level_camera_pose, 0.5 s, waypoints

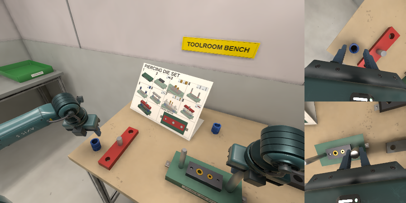R 262 398 209, 15 95 28, 89 0 -46, 24. L -258 438 394, 0 95 32, 100 0 0, 51. Base. Camera 1388, 0 57 82, 100 0 0
R566599302515595528589500454024 L435609349500595532600500500051 B500500500

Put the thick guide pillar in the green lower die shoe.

R566602302515595529589500454001
